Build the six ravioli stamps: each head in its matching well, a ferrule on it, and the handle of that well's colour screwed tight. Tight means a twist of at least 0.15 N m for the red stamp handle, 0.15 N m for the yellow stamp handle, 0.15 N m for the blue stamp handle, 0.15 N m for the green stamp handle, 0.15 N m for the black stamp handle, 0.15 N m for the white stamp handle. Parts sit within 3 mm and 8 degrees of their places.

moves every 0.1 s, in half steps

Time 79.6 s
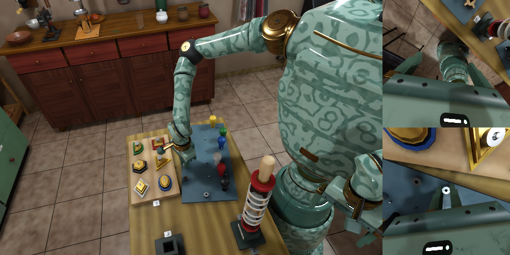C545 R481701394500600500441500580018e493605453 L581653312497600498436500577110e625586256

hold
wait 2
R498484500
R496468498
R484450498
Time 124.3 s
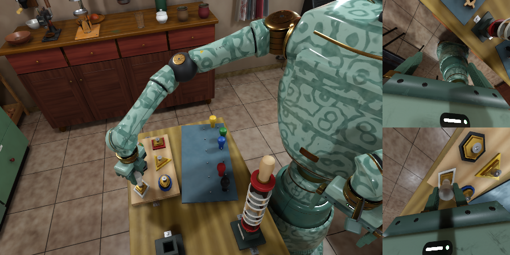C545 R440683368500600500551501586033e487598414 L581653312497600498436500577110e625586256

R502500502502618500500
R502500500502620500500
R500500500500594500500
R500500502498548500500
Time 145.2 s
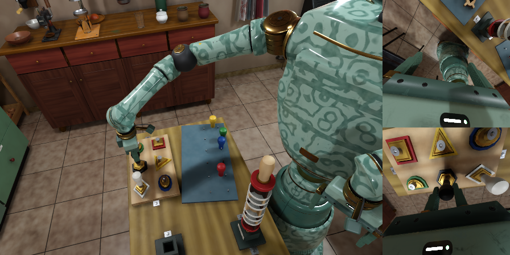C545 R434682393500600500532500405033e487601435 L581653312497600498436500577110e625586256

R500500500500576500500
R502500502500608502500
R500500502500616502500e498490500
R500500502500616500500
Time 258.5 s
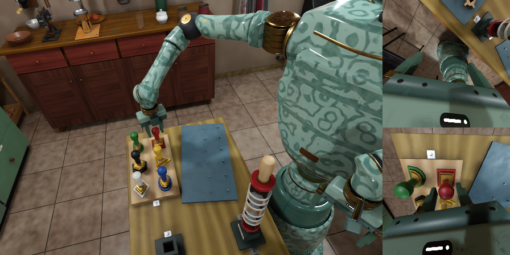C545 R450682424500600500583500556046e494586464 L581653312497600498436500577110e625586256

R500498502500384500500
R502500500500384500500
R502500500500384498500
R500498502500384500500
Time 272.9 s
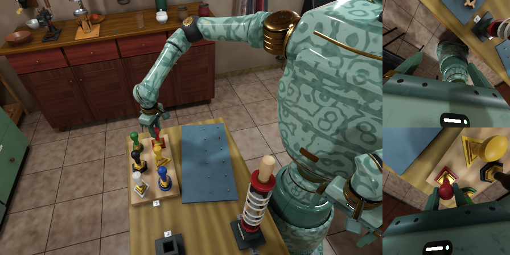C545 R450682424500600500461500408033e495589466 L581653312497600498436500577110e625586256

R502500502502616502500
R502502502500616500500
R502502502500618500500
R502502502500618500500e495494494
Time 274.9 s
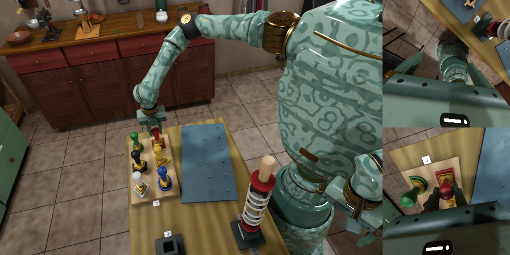C545 R450683424500600500598500522033e494585464 L581653312497600498436500577110e625586256

hold
hold
hold
R502500502500500500518
hold
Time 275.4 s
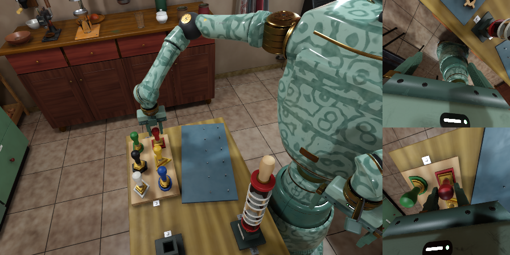C545 R451683424500600500598500522050e494585464 L581653312497600498436500577110e625586256

hold
hold
R500492498
R500478500
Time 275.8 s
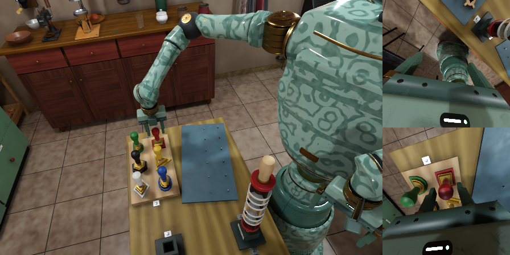C545 R451682424500600500598500522051e494585464 L581653312497600498436500577110e625586256

R500460500
R502440498
R519436486
R545446465
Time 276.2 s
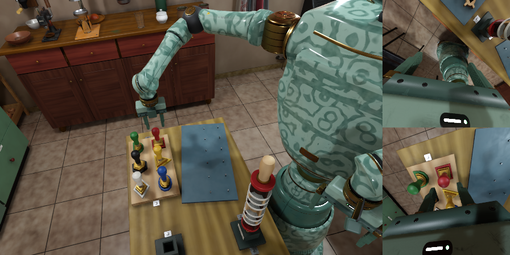C545 R453669422499600500598501522051e497582469 L581653312497600498436500577110e625586256

R565456449
R576458440
R567464447502498498500
R543478467
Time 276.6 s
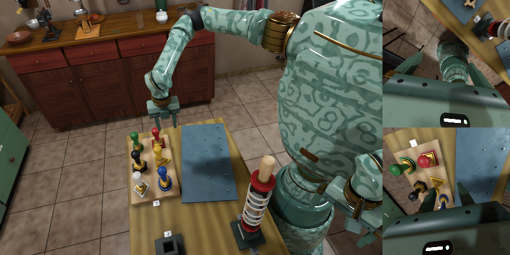C545 R468661410500600500597500522051e498581471 L581653312497600498436500577110e625586256

R529490475500498498500e491484489
R524494477498498498500e488458479 Le500500500
R517488486e490446479 Le500498500
R512488495e497458486
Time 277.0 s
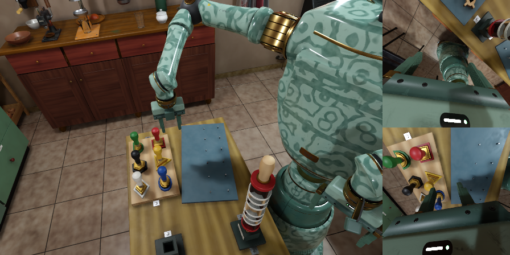C545 R472659407500600500597500523051e496573467 L581653312497600498436500577110e625586256

R510494497
R504498498
hold
hold
hold
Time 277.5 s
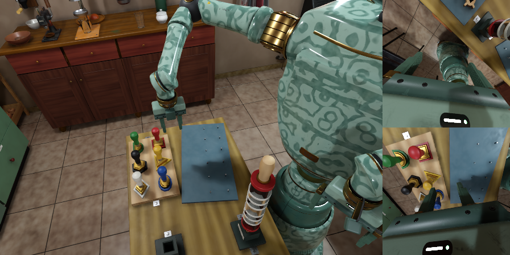C545 R473659406501600500597500523051e496571466 L581653312497600498436500577110e625586256

R495486507
R487478511500498502500
R480488516500486502500e508512517
R474506523502470500500e505524513
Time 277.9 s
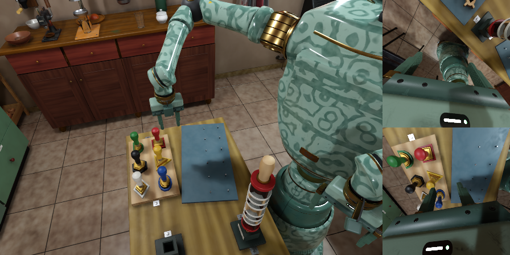C545 R470656408500600500596500528051e497572469 L581653312497600498436500577110e625586256

R471516525502442500500e505532512 Le498502500
R470520523500416500500e507536513 Le502500500
R473520525500406500500e507526509
R473520525500402500500e502518502
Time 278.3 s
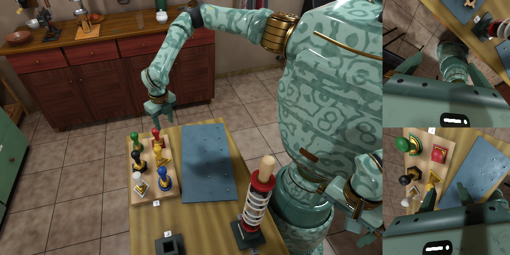C545 R463660414500600500567500575051e498579471 L581653312497600498436500577110e625586256

R470518523500400500500
R470520523500402500500
R472520523500404500500
R472518523500410500500
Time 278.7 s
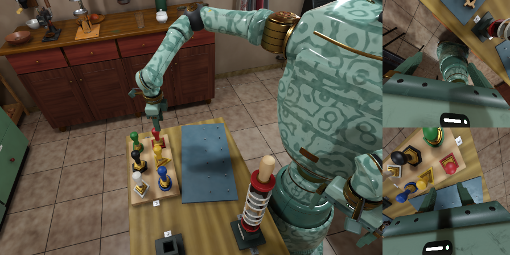C545 R458664418500600500507500600051e498581471 L581653312497600498436500577110e625586256

R472520523500436500500
R474524521500464500500
R480530516500484500500
R487530511
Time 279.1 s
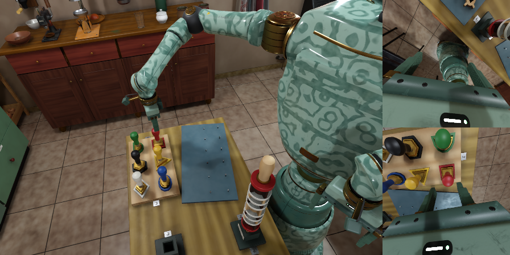C545 R451671423500600500466500594051e497583469 L581653312497600498436500577110e625586256

R495518507
hold
hold
hold
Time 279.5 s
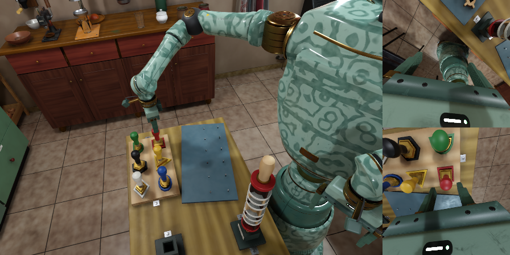C545 R450673424500600500466500594051e496583468 L581653312497600498436500577110e625586256

R500508500
R500520500
R500530500
R500536500e492504485
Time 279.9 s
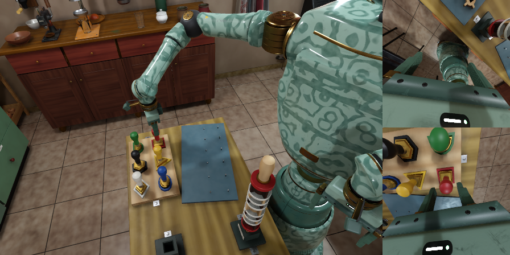C545 R450678424500600500466500594051e495584466 L581653312497600498436500577110e625586256

R500532500
R500522500500500502460
R502512500500500502460
R502504502500500500466
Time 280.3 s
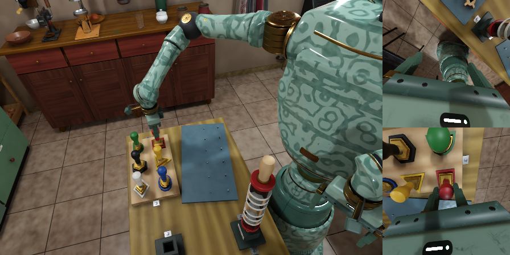C545 R450682424499600500466500594033e494585464 L581653312497600498436500577110e625586256

hold
R502504502500508500500
R502504502500546500500
R502504500500588500500
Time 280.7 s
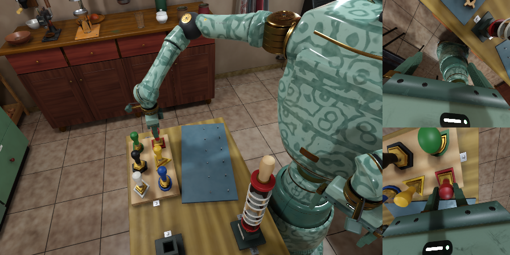C545 R450682424499600500487500599034e494585464 L581653312497600498436500577110e625586256

R500504500500608500500
R500504500498614500500
R502502500498614500500
R502502500500612500500
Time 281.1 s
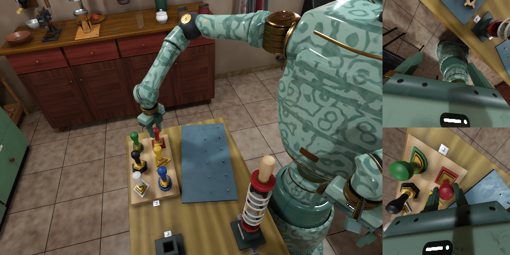C545 R450683424500600500564500577034e494585464 L581653312497600498436500577110e625586256

R500500500500614500500
R500500500500604500500
R500500500498566502500
R500500500500524502500
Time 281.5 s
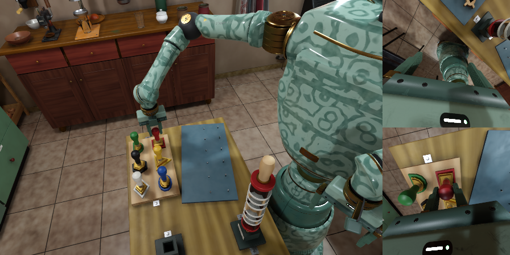C545 R450683424499600500596500528033e494585463 L581653312497600498436500577110e625586256

R500500500500506500500
hold
hold
R500500500500502500517
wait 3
